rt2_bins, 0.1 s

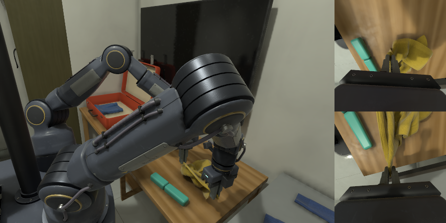R 454 -310 87, 3 4 -100, 98 -19 2, 7. L 487 -111 88, 0 -5 -100, 97 -25 1, 4. Base. Camera 14 -563 581, 58 71 -39, 79 -61 6

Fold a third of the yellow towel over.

0 131 129 141 128 124 131 239 129 130 141 127 124 132 241 128 128 128
